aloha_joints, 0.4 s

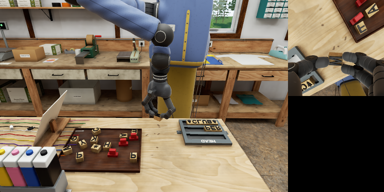R joints 103 21 -115 113 -67 2 -69, 661 -23 104, 2 0 -100, -37 -93 0, 26, tips 0 -26 159, 15 23 161, -15 23 161. Torso joints 722. Base. Camera 1360 93 554, -87 -23 -44, -25 97 0
[1.799, 0.374, -2.015, 1.974, -1.166, 0.035, -1.196, 0.17, 0.000, -0.026, 0.159, 0.015, 0.023, 0.161, -0.015, 0.023, 0.161, 0.722, 0.000, 0.000, 0.000]

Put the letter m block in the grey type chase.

[1.737, 0.207, -1.927, 1.952, -1.212, -0.041, -0.513, 0.07, 0.000, -0.019, 0.156, 0.015, 0.017, 0.158, -0.015, 0.017, 0.158, 0.720, 0.000, 0.000, 0.000]
